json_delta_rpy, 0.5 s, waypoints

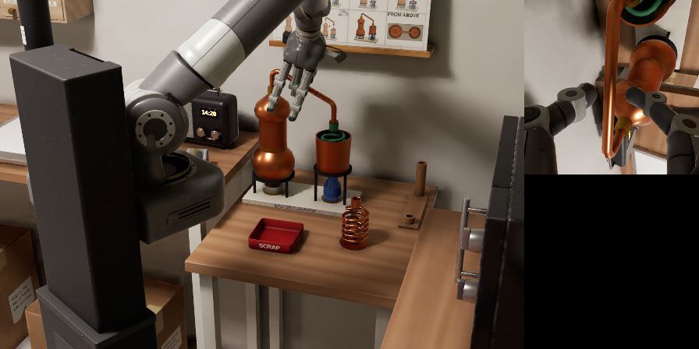R 686 244 342, 30 37 -88, -88 -25 -40, 31, tips 0 -29 176, 30 123 159, 0 26 178, -30 125 157. Base. Camera -614 -1060 939, 60 68 -42, 74 -67 -2

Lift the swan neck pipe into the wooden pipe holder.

{"arm": {"position": {"x": -0.6, "y": -0.4, "z": -0.1}, "rotation": {"roll": 0.2, "pitch": -0.3, "yaw": -0.2}, "grip": 0.15, "thumb": {"thumb_x": 0.0, "thumb_y": 5.0, "thumb_z": 0.0}, "index": {"index_x": 0.0, "index_y": 1.3, "index_z": -0.7}, "middle": {"middle_x": 0.0, "middle_y": -5.0, "middle_z": 0.0}, "ring": {"ring_x": 0.0, "ring_y": 0.1, "ring_z": -0.1}}, "base": {"forward": 0.1, "left": 0.0, "turn_left": 0.0}}
